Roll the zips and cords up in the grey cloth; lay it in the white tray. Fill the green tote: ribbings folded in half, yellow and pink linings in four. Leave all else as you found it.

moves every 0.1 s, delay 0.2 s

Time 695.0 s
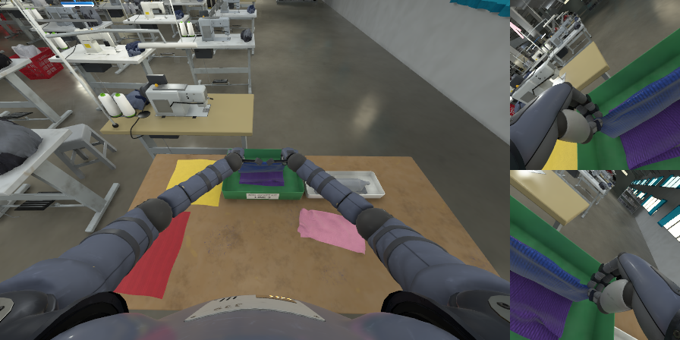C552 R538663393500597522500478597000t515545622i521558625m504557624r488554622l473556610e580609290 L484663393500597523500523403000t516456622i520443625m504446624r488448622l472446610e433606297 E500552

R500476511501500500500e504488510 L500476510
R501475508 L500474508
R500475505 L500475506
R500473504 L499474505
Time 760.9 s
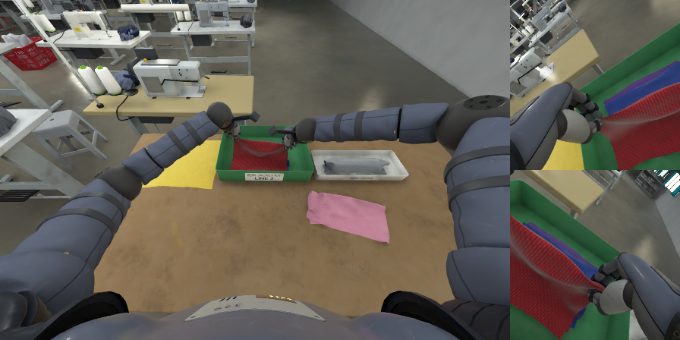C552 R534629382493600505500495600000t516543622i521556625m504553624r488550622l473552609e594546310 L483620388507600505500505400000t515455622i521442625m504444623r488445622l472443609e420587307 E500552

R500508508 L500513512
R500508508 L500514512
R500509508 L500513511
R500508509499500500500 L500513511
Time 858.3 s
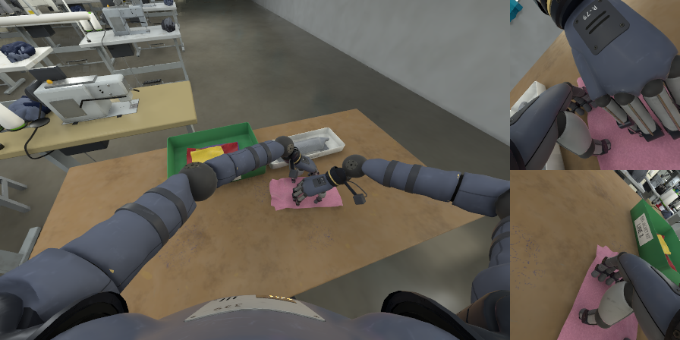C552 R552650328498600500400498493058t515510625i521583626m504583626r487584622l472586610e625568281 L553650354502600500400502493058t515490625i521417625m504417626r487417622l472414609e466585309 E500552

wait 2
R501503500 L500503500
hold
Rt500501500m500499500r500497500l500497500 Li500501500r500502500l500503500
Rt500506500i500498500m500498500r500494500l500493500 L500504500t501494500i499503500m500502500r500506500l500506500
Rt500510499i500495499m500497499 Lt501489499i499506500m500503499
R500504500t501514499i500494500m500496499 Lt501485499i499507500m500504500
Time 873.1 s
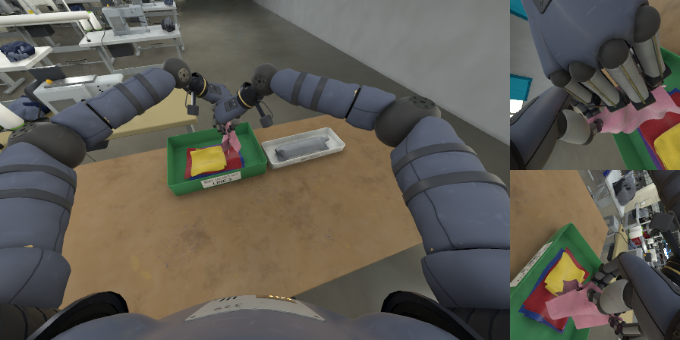C552 R475597371487591540404498473000t516544622i521559625m504557625r487554622l473555609e570551318 L468596396491590542404502473000t516456622i521442625m505440625r487445622l473442609e403558308 E500552

R490512505502500501500e490505501 L490513505
R493513502e492505501 L493512503
R496511501e494505501 L496512501
R497510500 L497510500
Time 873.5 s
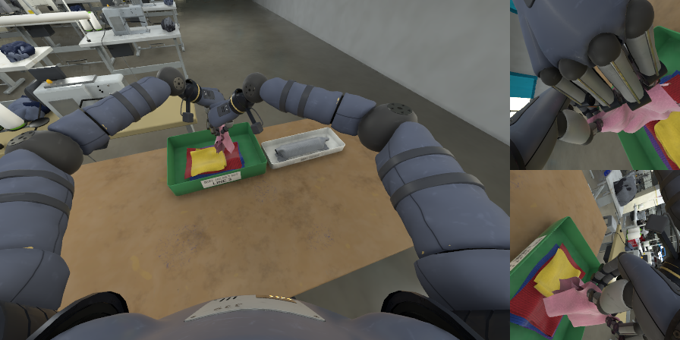C552 R470601374486589543404498473000t516544622i521559625m504557625r487554622l473555609e565554319 L463601398490589544404502473000t516456622i521442625m505440625r487445622l473443609e402561307 E500552

R498507500 L498507500
R499506500 L499505500
L499503500
L500501500
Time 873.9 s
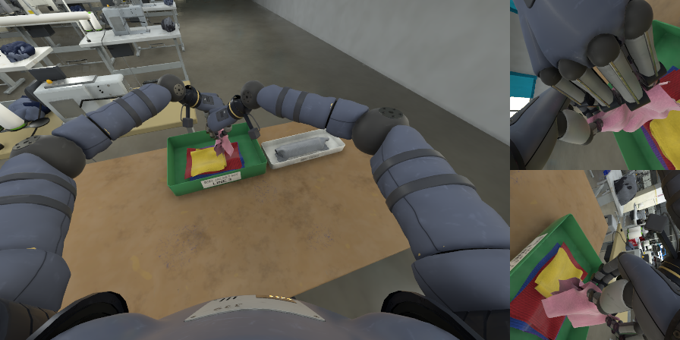C552 R469605374486589543404498473000t516544622i521559625m504557625r487554622l473555609e564557319 L462605398490589544404502473000t516456622i521442625m505440625r487445622l473443609e401563306 E500552

hold
hold
hold
hold
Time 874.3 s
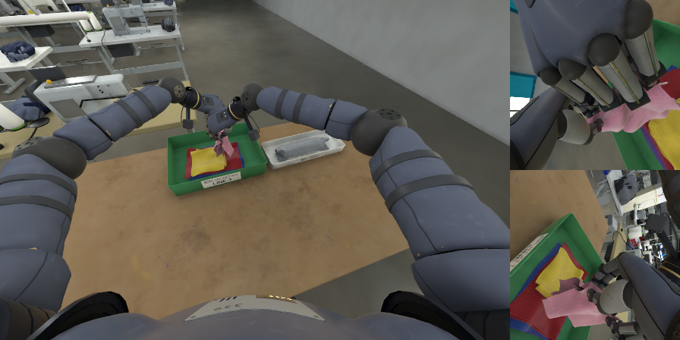C552 R469606374486589543404498473000t516544622i521559625m504557625r488554622l473555609e564557319 L462606398490589544404502473000t516456622i521442625m505440625r487445622l473443609e401563306 E500552

hold
hold
R500500500499500500500 L500500500499500500500
R500501500498500499500 L500501501498500499500
R500501500497500499500 L501501501497500499500
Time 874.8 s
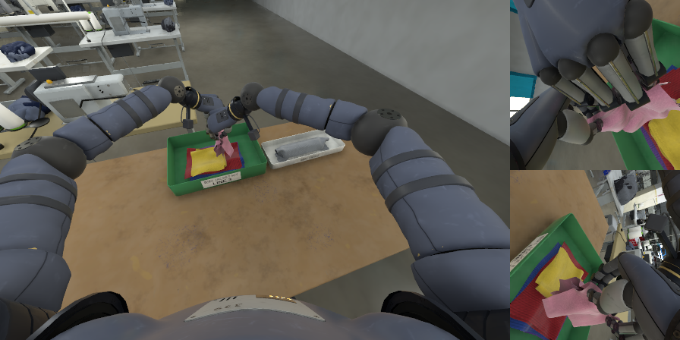C552 R469606374486589543404498473000t516544622i521559625m504557625r488554622l473555609e564557319 L462606398490589544404502473000t516456622i521442625m505440625r487445622l473443609e401563306 E500552

R501501501496500499500 L501501501495500499500
R501502501494500498500 L501501501494500499500
R501502501493500498500 L501502501493500498500
R501502501493500498500 L501502501493500498500
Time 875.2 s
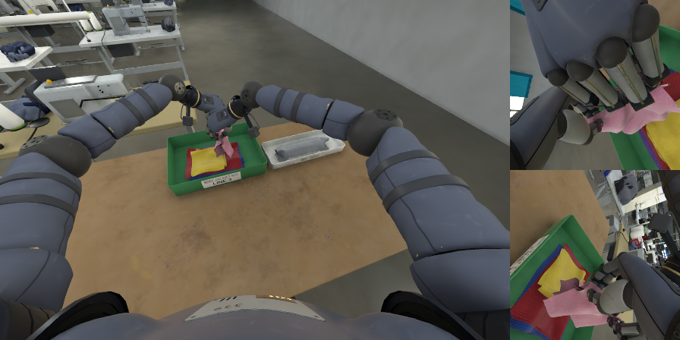C552 R469607374488593536404498473000t516544622i521559625m504557625r488554622l473555609e561557319 L462607399491593536404502472000t516456622i521442625m505440625r487445622l473443609e404563308 E500552

R501502501493499498500 L501502502493500498500
R501502501493499497500 L501501502493500498500
R501502501493500498500 L501502501493501498500
R501501502493500498500 L500502501493500498500
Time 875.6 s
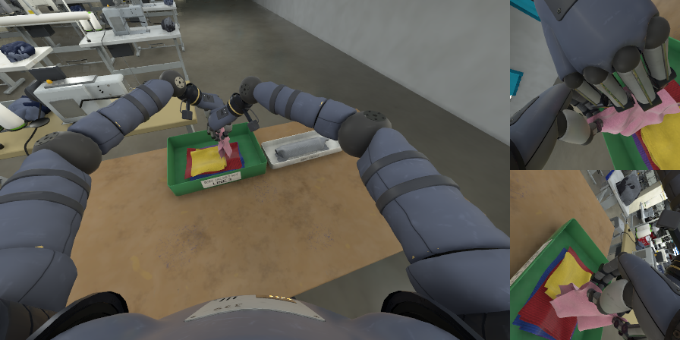C552 R470608374490596527404498472000t516544622i521559625m504557625r488554622l473555609e556558319 L463607399494596528404502472000t516456622i521442625m505440625r487445622l473443609e409563310 E500552

R501501501494500498500 L501502501494500498500
R500501500495500498500 L501500501495500499500
R500501500496500499500 L501500500496500499500
R501501500497500499500 L501500500497500499500
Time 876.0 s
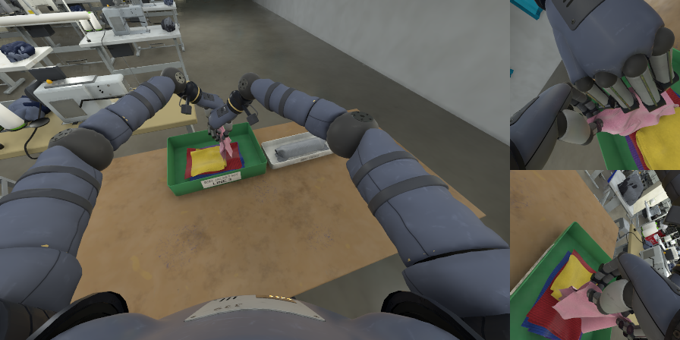C552 R470608374493598518404498473000t516544622i521559625m504557625r488554622l473555609e550558318 L463608399497598519404502473000t516456622i521442625m505440625r487445622l473443609e414562313 E500552

R501500500498500499500 L500501500
hold
hold
R500500500
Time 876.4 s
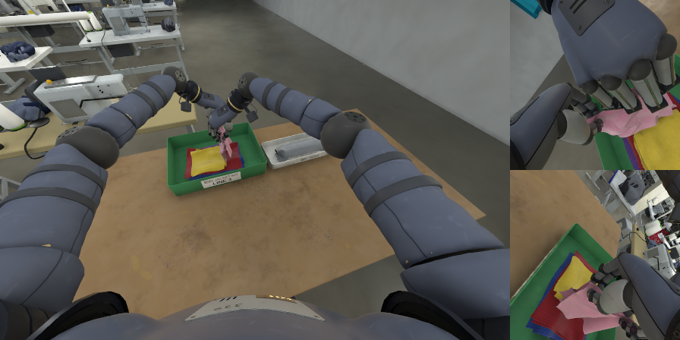C552 R470608374494599515404498473000t516544622i521559625m504557625r488554622l473555609e547558318 L463609399498599516404502473000t516456622i521442625m505440625r487445622l473443609e416562313 E500552

hold
hold
hold
hold
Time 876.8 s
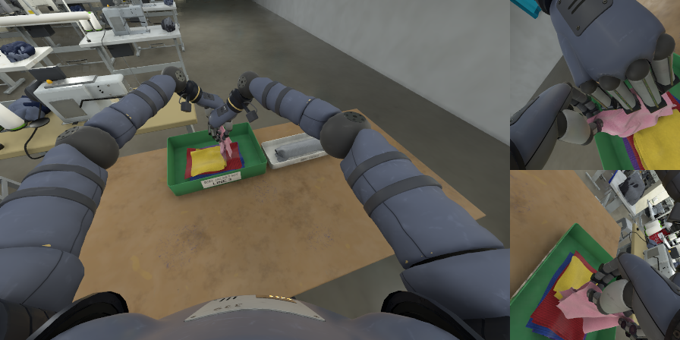C552 R470609374494599515404498473000t516544622i521559625m504557625r488554622l473555609e547558318 L463609399498599516404502472000t516456622i521442625m505440625r487445622l473443609e415562313 E500552

hold
hold
hold
hold
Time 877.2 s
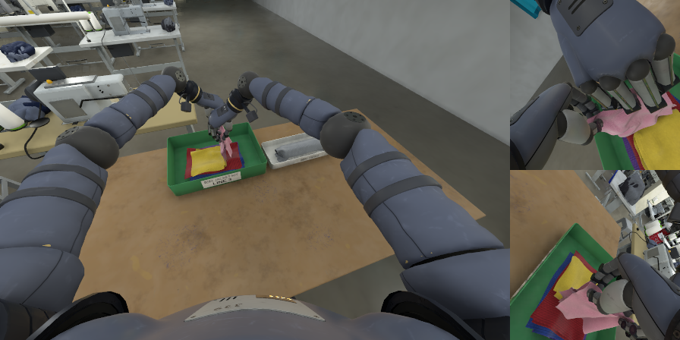C552 R470609374494599515404498473000t516544622i521559625m504557625r488554622l473555609e547558318 L463609399498599516404502472000t516456622i521442625m505440625r487445622l473443609e416562313 E500552

R502502501 L502502501
R504505501 L504505501
R505507502 L505508502
R505508502 L505509502
R504508501 L504508501
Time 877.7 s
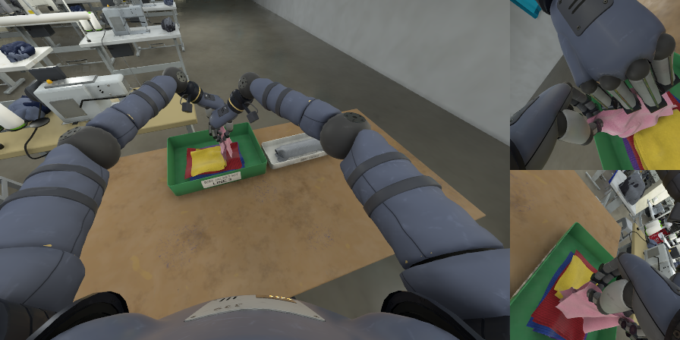C552 R472610375494599515404498473000t516544622i521559625m504557625r488554622l473555609e548559318 L465610400498599516404502473000t516456622i521442625m505440625r487445622l473443609e417563314 E500552

R503508500 L503508501
R499508499 L500507500e501500501
R496507499 L496507498
R492506497501500500500 L491505497
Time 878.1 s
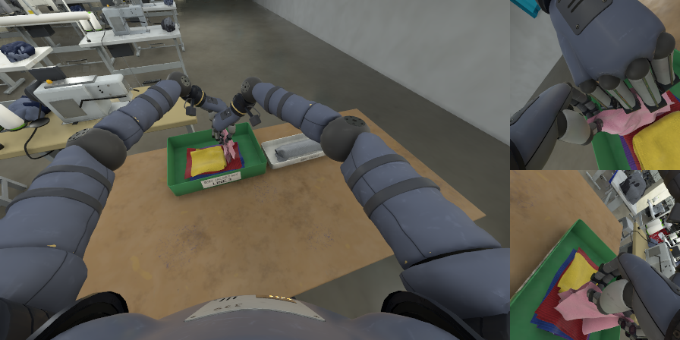C552 R473614375494599515404498473000t516544622i521559625m504557625r488554622l473555609e548561318 L466614400498599516404502473000t516456622i521442625m505440625r487445622l473443609e419564314 E500552

R488505495502500501500 L488505495501500500500
R486504494502500501500e496500500 L486504494502500501500
R485504494502500501500e495500499 L485505494503500501500
R485505494503500501500e495501500 L485505494503500501500
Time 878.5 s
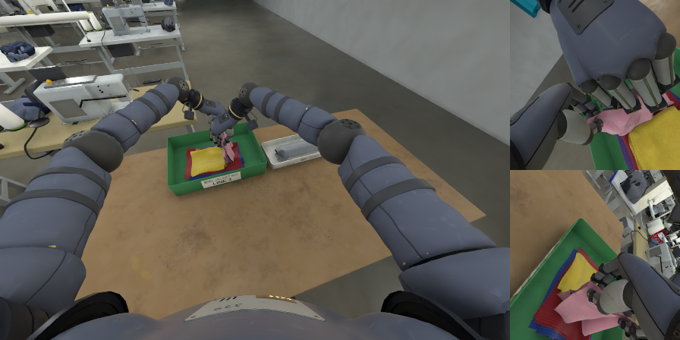C552 R469616374493598516404498473000t516544622i521559625m504557625r488554622l473555609e546562318 L462616399497598517404502472000t516456622i521442625m505440625r487445622l473443609e413566312 E500552

R485506494504500501500 L485505494504500501500
R486505494505500501500 L486505494504500501500
R488505495505500502500 L488505495504500501500
R491504496504500502500 L491504496504500501500
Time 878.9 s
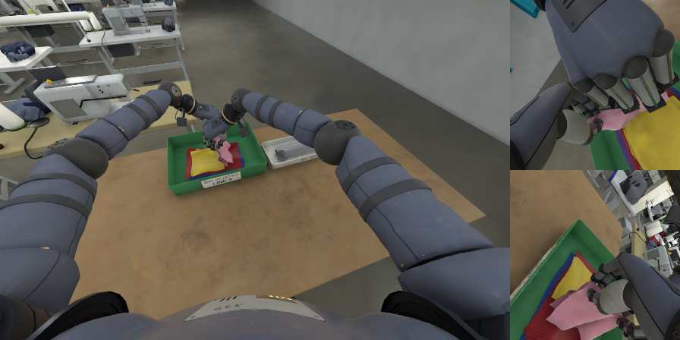C552 R462618372492597521404498473000t516544622i521559625m504557625r488554622l473555609e545563317 L455618396496597522404502473000t516456622i521442625m505440625r487445622l473443609e406567308 E500552

R495503497 L494503497503500501500
R498502499501500500500 L497502498
hold
hold
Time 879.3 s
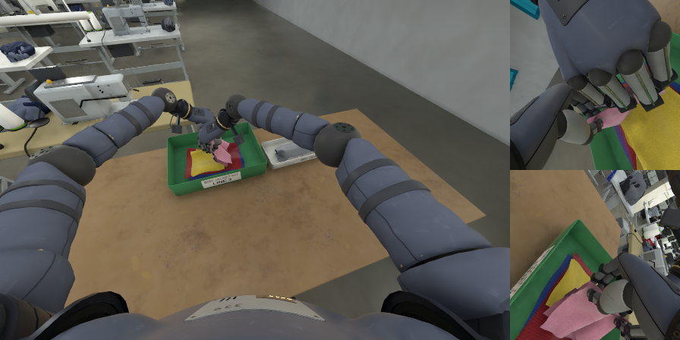C552 R459620370491596525404498473000t516544622i521559625m504557625r488554622l473555609e545564317 L452620395494596527404502473000t516456622i521442625m505440625r487445622l473443609e402569305 E500552

hold
R497502498502500501500 L497502498502500501500
R493505496504500501500 L493505497504500501500
R489508495505500501500 L489508495505500501500
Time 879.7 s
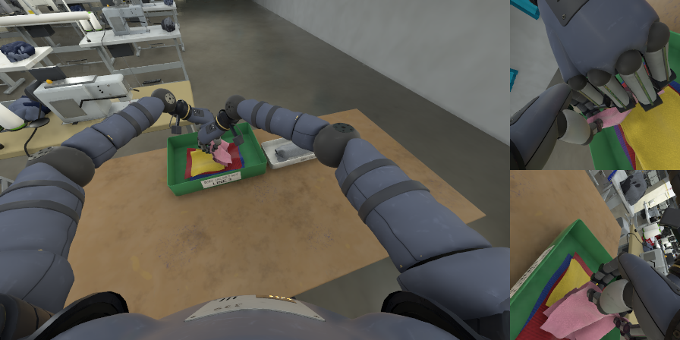C552 R458621370490596528404498472000t516544622i521559625m504557625r488554622l473555609e545564317 L451621395494596529404502473000t516456622i521442625m505440625r487445622l473443609e401569305 E500552

R487509494505500502500 L487509495505500501500
R486512494504500502500 L485512494504500501500
R486514494504500501500 L485514494504500501500
R485514494505500501500 L485515494505500501500
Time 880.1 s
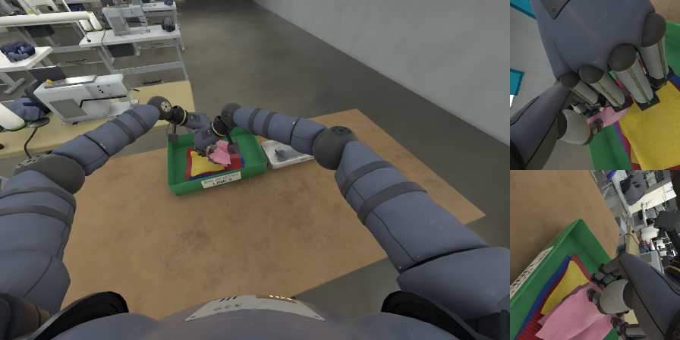C552 R453624368488594533404498472000t516544622i521559625m504557625r488554622l473555609e545567317 L446624393492594534404502473000t516456622i521442625m505440625r487445622l473443609e396571300 E500552

R484514493505500502500 L485515494505500502500e488503489
R485515493504500501500 L485514494
R486514494503500501500 L486513495502500501500
R487512495 L487513495502500500500
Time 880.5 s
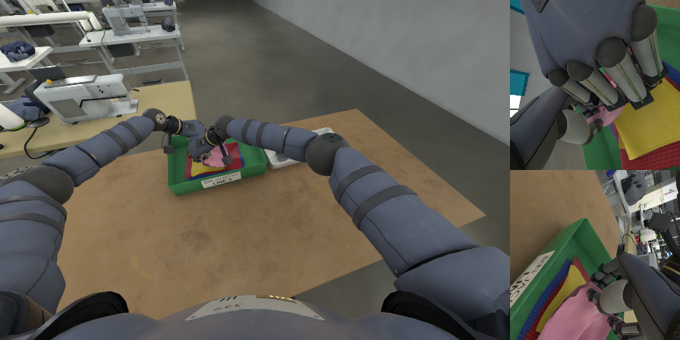C552 R446631366487591540404498472000t516544622i521559625m504557625r488554622l473555609e540570315 L439631391490591540404502473000t516456622i521442625m505440625r487445622l473443609e391573296 E500552

R488512495502500501500 L488513495503500500500
R489510496503500501500 L489511495503500501500
R490509496 L490510496
R492507497 L491507497
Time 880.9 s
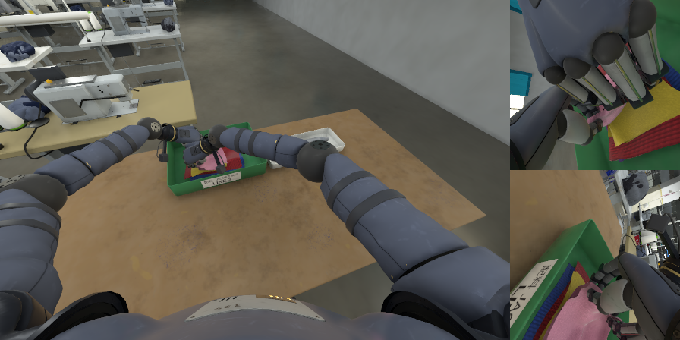C552 R441636364486589542404498472000t516544622i521559625m504557625r488554622l473555609e536573313 L434636389490589544404502473000t516456622i521442625m505440625r487445622l473443609e388576292 E500552

R494505498501500500500 L494505498501500500500
R496503498 L497502499
L499501499
hold
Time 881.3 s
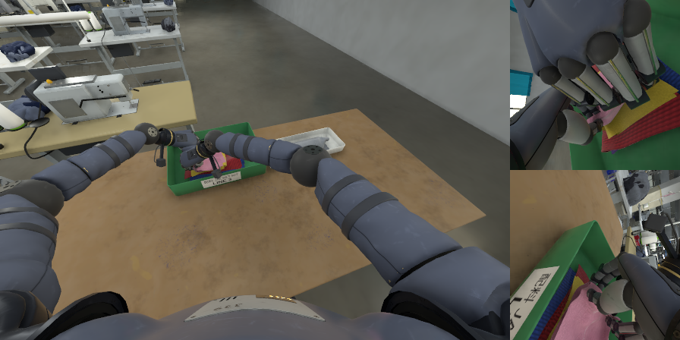C552 R438638363486589543404498472000t516544622i521559625m504557625r488554622l473555609e533575312 L431638388490589544404502473000t516456622i521442625m505440625r487445622l473443609e387577290 E500552

hold
R500500500 L499501500
R499501500t500507497i499493497m500498499r500502500l499502500 Lt500494498i499506498m500502499r500498500l499498500
R497502499t499496501i499499499m500502500r500506500l499506500 L498502499t499504501i500501500m499500500r500495500l499495500
R497502498t499489502i500503500m500505500r500508500l500507500 L497502498t499513503i500496501m499496501r500492500l500494500
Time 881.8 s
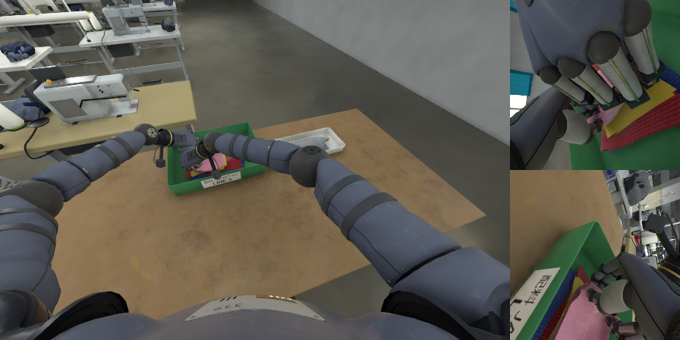C552 R438639363486589543404498472000t516544622i521559625m504557625r488555622l473556609e532575311 L431638388490589545404502473001t516457622i521442625m505440625r487444622l473442609e387577290 E500552

R496502498t499485503i500506501m500507501r500508500l500508500 L496502498t499514503i500494501m500495501r500492500l500493500
R496501498t499489502i500505501m500505501 L496501498t499512502m500496501l500495500
R495500498t500492501i500505501m500505501r500505500l500506500 L495501498i500495500m500497500r500496500l500494500
R495500499t500497500i500503500m500502500 L495500498i500498500l500497500
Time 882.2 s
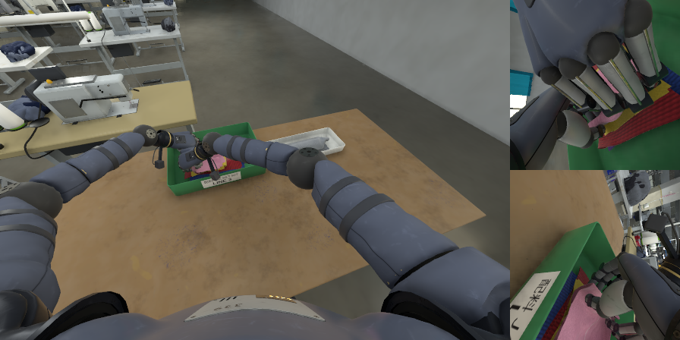C552 R436639362486589543404498472017t515531625i521563625m504563625r488563622l473564609e531576311 L429639387490589544404502473018t515469625i521437626m504436626r487436622l473435609e387578289 E500552

R495500498t500496500i500504500m500504500r500505500l500505500 L495499498t500503500i500497500m500496500r500496500l500496500
R495499498t500498500m500502500r500503500l500502500 L495498498m500497500
R495498498501500500500t500496500i500503500m500503500r500504500l500503500 L495498498t500503500i500496500m500496500r500496500l500496500
R496497498502500501500i500503500m500502500l500502500 L496497498501500501500t500503500
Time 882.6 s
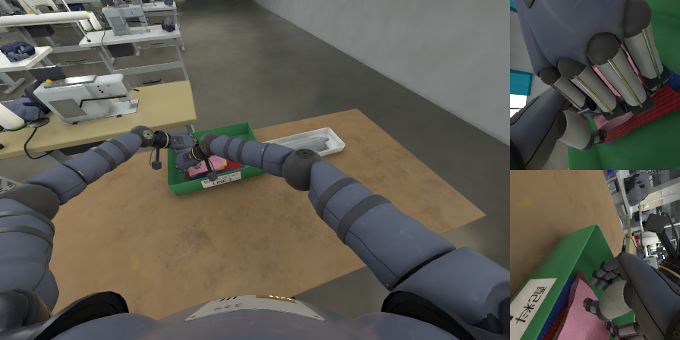C552 R434639362486589543404498472025t515527625i521567626m504567626r487568622l473570609e528576310 L427639386490589545404502473025t515473625i521433626m504433626r487432622l473431609e385578288 E500552

R496495498m500502500l500502500 L496496499
R497493499t500498500m500502500r500501500l500502500 L497494499t500502500i500499500m500499500r500499500l500498500
R498490499i500501500 L498490499
R499488500i500501500r500501500e502497502 L499487499i500499500m500499500r500499500
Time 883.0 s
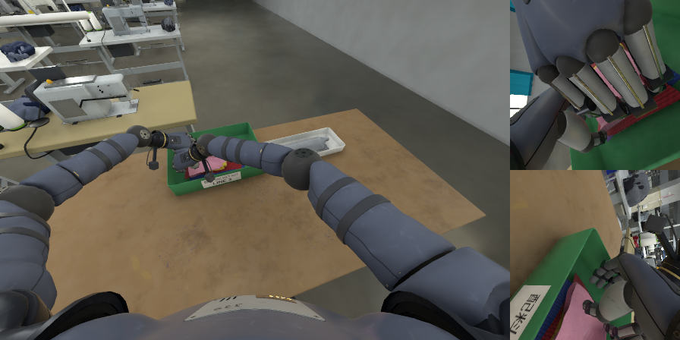C552 R432637361485588545404498472031t515524625i521570626m504570626r487570622l473572609e528575310 L425637386489588545404502473031t515476625i521430626m504430625r487430622l473428609e384577287 E500552

R500485500l500501500 L500485500
R502483500t500499500i500501500m500501500r500501500 L501483500t501501500i500499500m500499500r500499500l500499500
R505480501499501500500 L501480498
R508477501498501499500t500498500i500502500m500502500r500502500l500502500 L500477495499500499500t500502500i500498500m500498500r500498500l500498500e493487497
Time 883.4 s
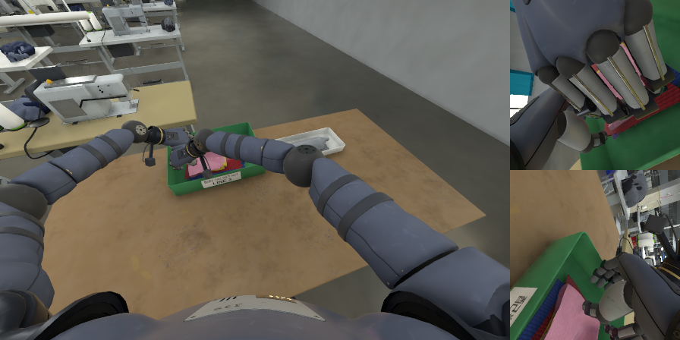C552 R432631361485588545404498472032t515523625i521571626m504571626r487571622l473573609e530572311 L425631386489588545404502473032t515477625i521429626m504429625r487429622l473427609e383574286 E500552

R515475501497501499500 L499475491497500499500t500502500
R521474502496501499500t500497500i500503500m500503500r500503500l500503500 L499474488496500499500t500503500i500497500m500497500r500497500l500497500
R530475504494502498500t500497500m500503500r500503500l500503500 L500475484494500498500t500503500i500497500m500497500r500497500
R538476505492503498500t501497500i500503500 L499476479492500498500t500503500l500497500
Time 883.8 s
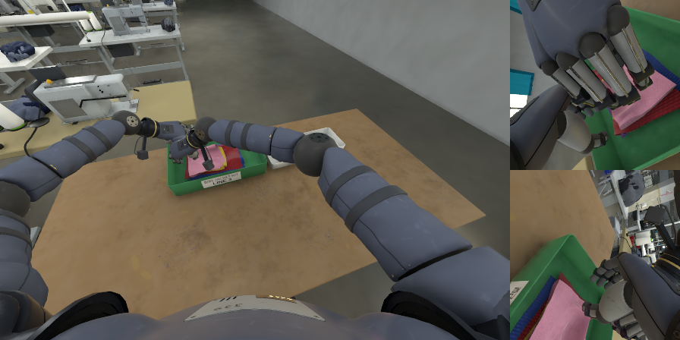C552 R438621362487590541403498474036t514521625i521573626m504573626r487573622l473575609e537566315 L425621382490590542404502473036t515479625i521427626m504427626r487427622l473425610e380569284 E500552

R544479506491504498500t501496500i500504500m500504500r500504500l500504500e537486508 L498478475491500497500t500504500i500496500m500496500r500496500l500496500
R548481507490504498500i500503500m500503500r500503500e537488506 L497481473490500497500l500497500
R550485506489504498500t500495500i500505500m500505500r500505500l500505500e536491504 L497484473490500497500t500505500i500495500m500495500r500495500l500495500
R549488506489504498500t500497500i500502500m500503500r500503500l500503500e535494501 L498488473490500497500t500503500i500498500m500498500r500498500l500498500
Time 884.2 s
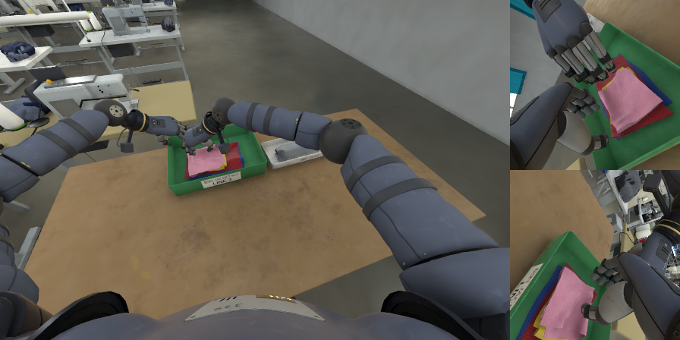C552 R456612364491595531402498479045t515517625i521577626m504577626r487577622l473579609e552561318 L424612372493595531404502472045t515483625i521423626m504423626r487423622l473420610e375564280 E500552

R544491506491503498500t500495500i500504500m500504500r500504500l500504500e529495500 L499492475491501497500t500505500i500496500m500496500r500495500l500496500
R537493505492503498500 L498493479492501498500t500503500r500497500
R528495504494502498500t500496500i500504500m500503500r500503500l500503500 L498495484493500499500t500504500i500496500m500496500r500496500l500497500
R520497503496502499500 L499497489495500499500
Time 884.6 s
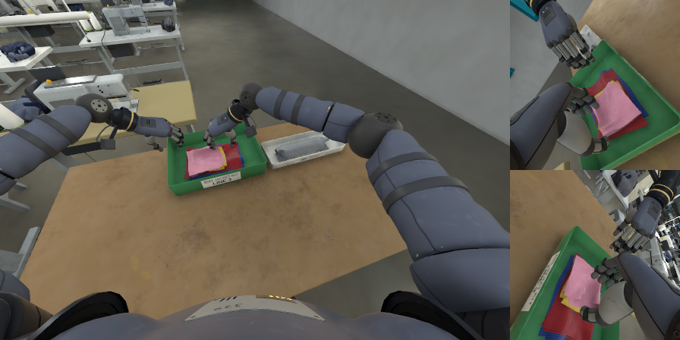C552 R477608366495599516401498485054t515512625i521581626m504582626r487582622l473584609e565558318 L423608360497598517404502473054t515488625i521419626m504419626r487418622l473416610e372561275 E500552

R511499502 L500499494
R504501500499500500500 L500500498
R500500500
hold
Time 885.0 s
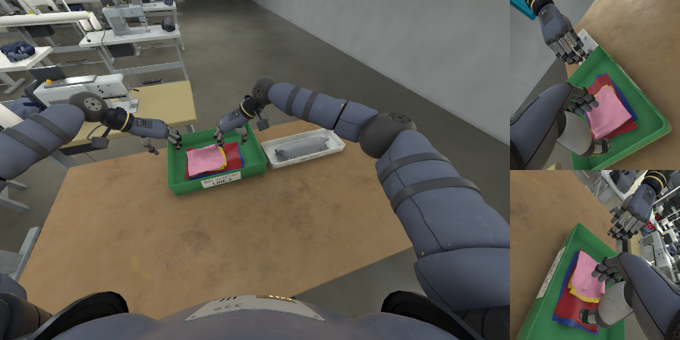C552 R481607366496599514401498486058t515511625i521583626m504583626r487583622l473586609e569559318 L423607357498599514404502473058t515489625i521417626m504417626r487416622l473414610e371561274 E500552

R500500500t500499500m500501500r500501500l500501500 Lt500501500i500499500l500499500
R504500498500501500500 L501499498500499500500
R509499495499502500500t500498500i500502500m500502500r500502500 L502498495t500502500i500498500m500498500r501498500l500498500
R514498493499504500500r500502500l500501500 L502498491499498500500
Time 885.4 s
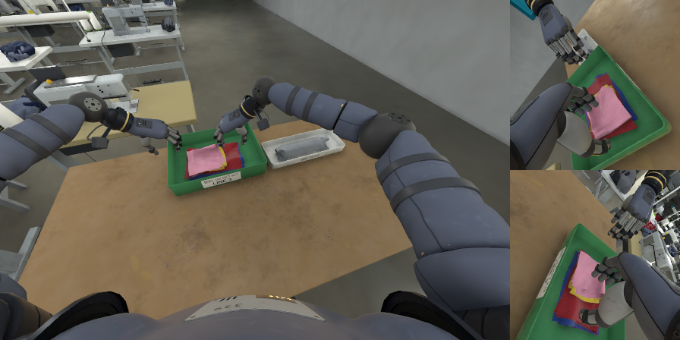C552 R481607366496599514401498487058t515510625i521583626m504583626r487584622l473587609e570559318 L423607357498599514404502472059t515490625i521416626m504417626r487416622l473414610e371561274 E500552

R518497491499505500500t500497500i500504500m500503500r500504500l500500501 L501497488499497499500t500503500i500497500m500496500r500496500l500497499
R522497489499507500500r500503500 L502497484499496499500
R526496487498508500500t500496500i500504500m500504500r500504500l500501500e533491491 L502496482499495499500t500505500i500496500m500496500r500496500l500496499
R529496484498509500500l500504499 L503496480498494499500l500499500
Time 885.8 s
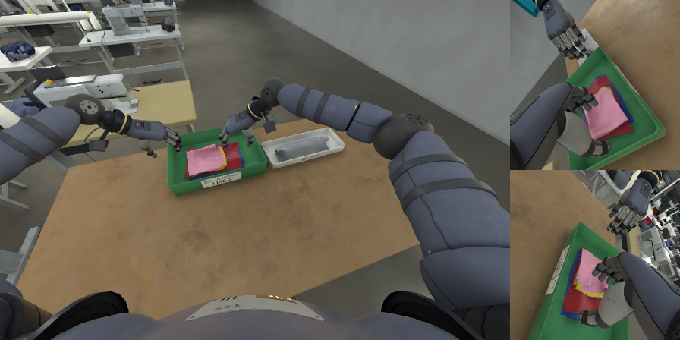C552 R489606362497599513400498494064t515508625i521587626m504586626r487587622l473588610e579558316 L424606352498599513405502468064t515492625i521414626m504413626r487413622l473411609e369560269 E500552

R532495484498510501500t500495500i500504500m500504500r500504500l499506498 L504496479498494499500t500505500i500496500m500496500r500496500l500498499
R532496483497510501500m500504500 L504496478498493499500i500497500l500498499
R532496483497511500500t500495500i500504500m500505500r500504500l499505498 L504496478498493499500t500505500i500495500m500495500r500495500l499495498
R532497483498511500500t500496500i500503500r500504500l500504499 L505496478498493498500l499494498
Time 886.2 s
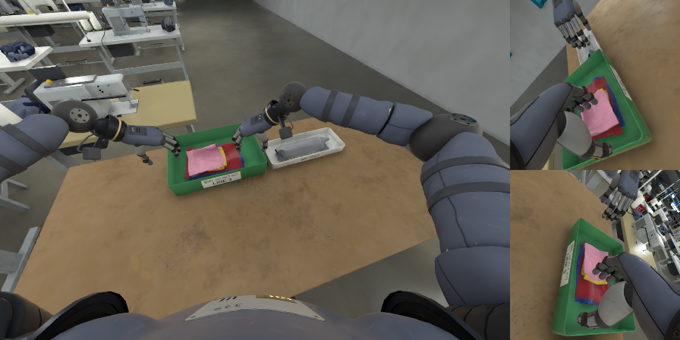C552 R502604355497599510400496509073t515503625i521591626m504590626r487591622l472592608e595554310 L425605344498599510409503459073t515497625i521409626m504409626r487409622l473410609e366557262 E500552

R532496484498511501500t500495500i500504500m500504500r500505500l500504498 L505496478498493498500t500505500i500495500m500495500r500495500l499494497
R532497484498512501500i500504500m500504500l500504498e532492477 L505496477499493499500l499495498
R532497483498512501500t500496500i500505500m500505500r500505500l500504498 L506497477499493499500t501504500i500496500m501495500r500495500l500495498
R531497483498512501500t500497500 L506497478498492498500
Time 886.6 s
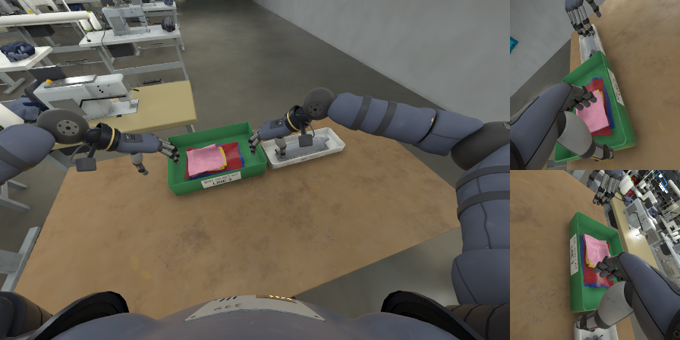C552 R515603348498600508403496526083t515497625i521596626m504595626r487596622l472596606e609552301 L427603334500600508413504450084t514503625i521404626m503404626r487403622l473405607e364555253 E500552

R530497484498512501500t500496500i500504500m500505500r500505500l500503499 L506498479498492498500t500504500i500496500m500495500r500496500l500496498
R529497485498512501500t500497500 L506498479499492498500
R529498485498512501500t500496499i500504499m500504499r500504500l500503498 L506498479499493499500t500504499i500496499m500496499r500496500l499496498
R528498485498512500500 L506498480498493499500
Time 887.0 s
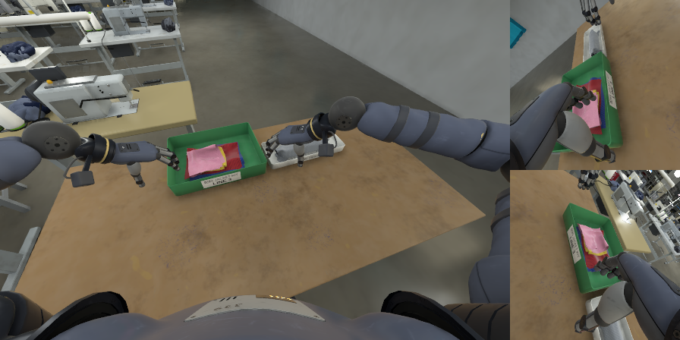C552 R528602341497600506410495543093t515493624i521601626m504601626r487602622l472600605e621551289 L430602325502600506420505440094t515507624i521399626m504399626r487399622l473400605e362552245 E500552

R525498486498511500500t500497499i500503499m500503500r500503500l500503498 L505498481499493499500t500503499i500497499m500497500r500496500l500497498
R522498488499510501500l500501500 L505498483499493499500
R519499490499508501500t500498499m500502500r501502500 L504498486499494499500t500502499m500498500l500498499
R515499491499507501500i500501500l500501500 L504499489499496499500i500497499m500499500
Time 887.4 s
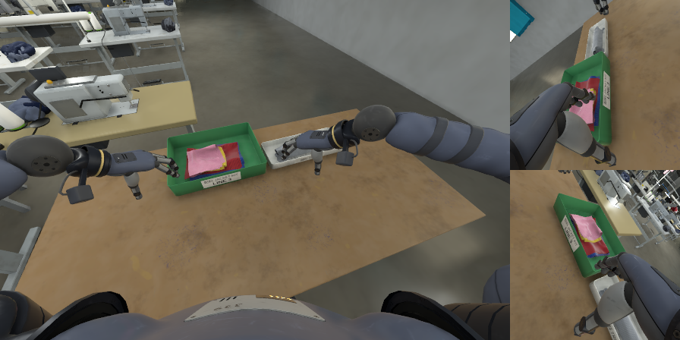C552 R540601334496600504419495559096t515490623i521605625m503605625r487605622l472603603e629551278 L432601316502600504428505431096t515511623i521397625m504395625r487394622l473399604e362549238 E500552

R512500493499506500500t500498500m501501500r500501500 L503500491500497499500m500499500r500499500
R509500495500504500500 L502500493500497499500t500501500m500499500
R507500497500503500500 L502500495
L501500497499499500500
